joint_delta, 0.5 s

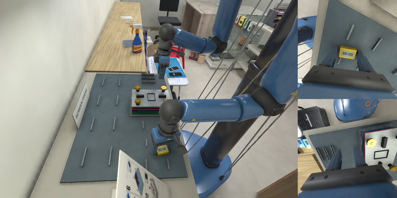R joints -15 -13 124 0 -111 14, 334 -147 128, 0 0 -100, -3 100 0, 37. L joints 5 -12 105 0 -93 -82, 360 238 27, 0 0 -100, 97 22 0, 62. Torso joints 790. Base. Camera 470 555 593, -9 -73 -68, -100 6 6

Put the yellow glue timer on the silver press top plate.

L500500501500499500479 B500500500
